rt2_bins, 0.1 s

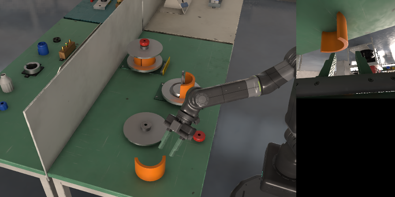R 558 351 129, 26 67 -70, -93 36 0, 42. Base. Camera 339 1075 1033, 28 -70 -66, -93 -37 0

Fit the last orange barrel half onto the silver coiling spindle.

0 130 132 121 128 128 128 157 128 128 128
